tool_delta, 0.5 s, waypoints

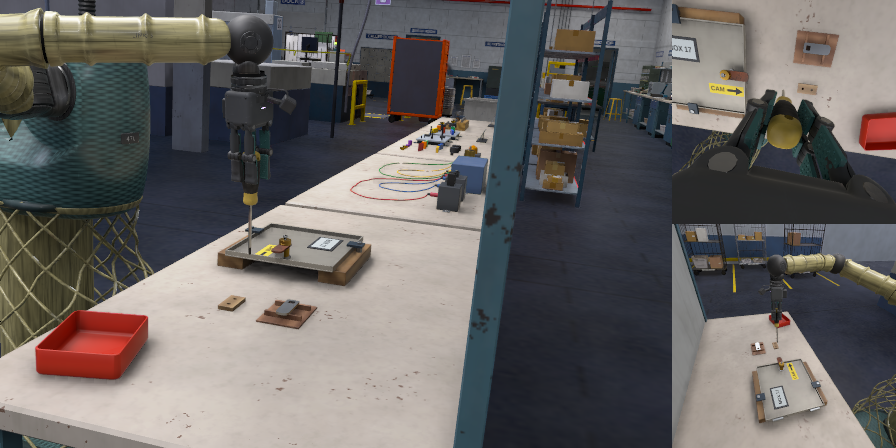R -141 219 1236, 5 99 9, -43 10 -89, 31. Camera 466, 2 24 97, 100 -7 0

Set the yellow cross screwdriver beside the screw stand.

R506594542507497535470
